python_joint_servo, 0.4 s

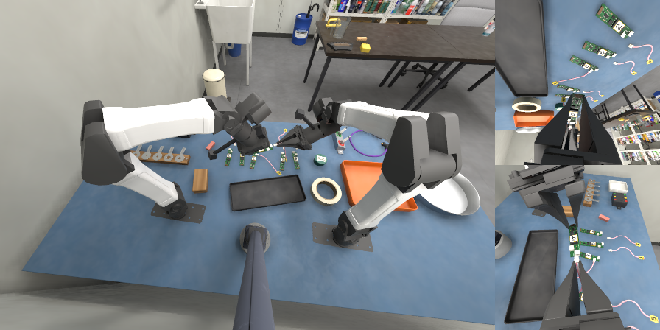R joints 19 10 110 52 38 86, 316 -44 154, -17 78 -61, 92 35 19, 7. L joints 52 -8 112 46 93 -21, 277 63 136, 35 -36 -86, 91 34 23, 19. Camera -92 11 631, 53 8 -84, 15 -99 0
right.servo_j([0.323, 0.167, 1.920, 0.915, 0.661, 1.509])
right.gripper.move(0.007)
left.servo_j([0.908, -0.143, 1.951, 0.809, 1.626, -0.374])
left.gripper.move(0.019)

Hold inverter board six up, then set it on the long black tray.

right.servo_j([0.324, 0.169, 1.923, 0.902, 0.657, 1.512])
right.gripper.move(0.000)
left.gripper.move(0.009)
